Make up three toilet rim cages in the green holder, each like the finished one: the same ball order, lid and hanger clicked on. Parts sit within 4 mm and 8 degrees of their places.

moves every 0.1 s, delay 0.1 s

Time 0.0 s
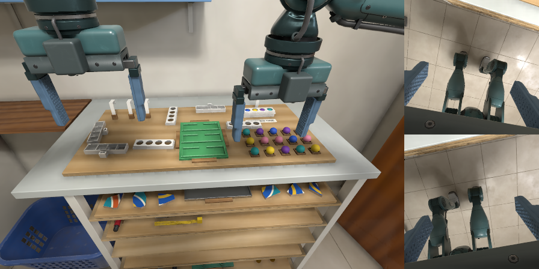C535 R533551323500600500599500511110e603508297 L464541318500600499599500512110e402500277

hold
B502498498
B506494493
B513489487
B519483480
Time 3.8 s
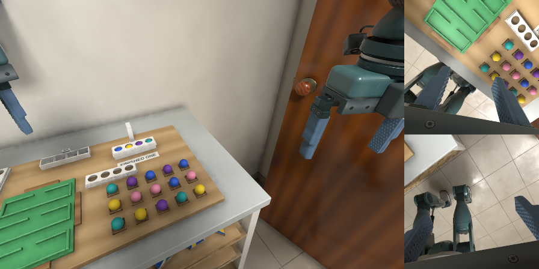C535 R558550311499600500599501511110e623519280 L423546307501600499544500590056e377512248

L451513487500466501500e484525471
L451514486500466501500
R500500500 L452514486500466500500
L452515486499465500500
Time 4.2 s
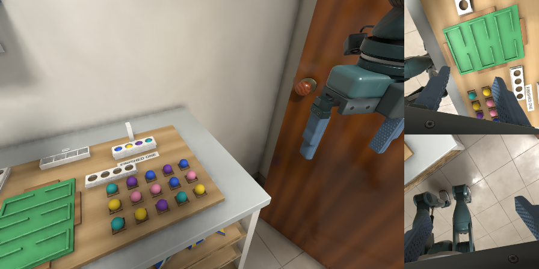C535 R558550311500600500599500511110e623519280 L402552301500600500493500600056e370524235

L452515487499466501500
L451516487500466501500
L451516486500465501500
L451517486500465501500
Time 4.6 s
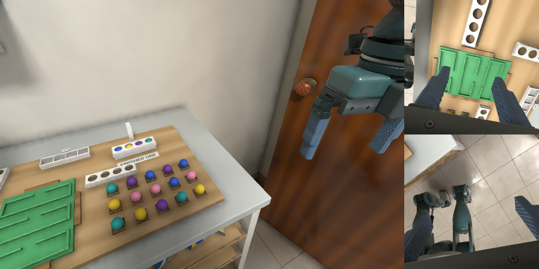C535 R558550311500600500599500511110e623519280 L380559295500600500443500582056e368536226

L451518486500466501500
L451519486500466500500
L452520487500466500500
L451521487500465501500
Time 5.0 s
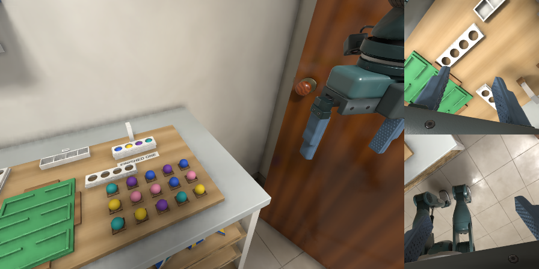C535 R558550311500600500599500511110e623519280 L359567288501600500409501542056e368544220

L452522487500466501500
L451524486500466501500
L452526487500467501500
L454529488500468501500
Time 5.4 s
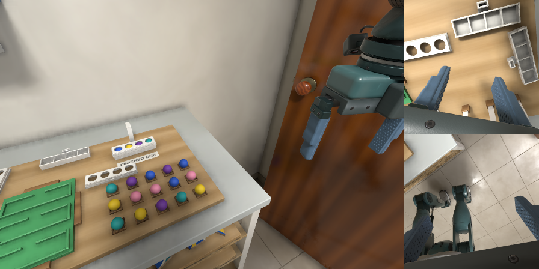C535 R558550311500600500599500511110e623519280 L337577282501600500400501490056e369545218

L457531489500470501500
L462533491500474502500
L470534493500480502500
L481529496500487501500
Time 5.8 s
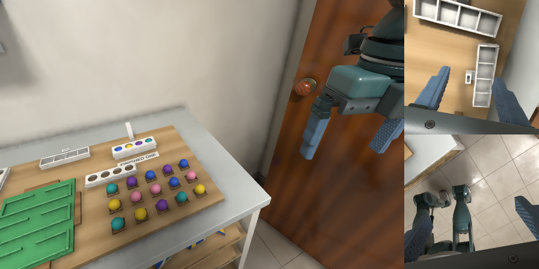C535 R558550311500600500599500511110e623519280 L320591277500600499414500449056e368544221

L491520500501494501500
L497510501
hold
hold
